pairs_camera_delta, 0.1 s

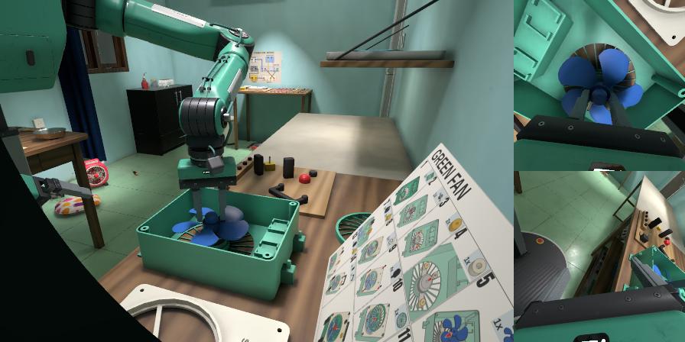R -395 83 584, 28 24 93, 77 -63 -7, 110. L -98 92 612, 1 93 37, -99 7 -14, 37. Base. Camera 1153, -1 -93 -37

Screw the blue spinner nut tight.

R: position x=+0 y=+0 z=+0 | L: position x=+0 y=+0 z=+0 rotation rx=-0.3 ry=-24.8 rz=-9.3 | base forward=+0 left=+0 turn_left=+0.0
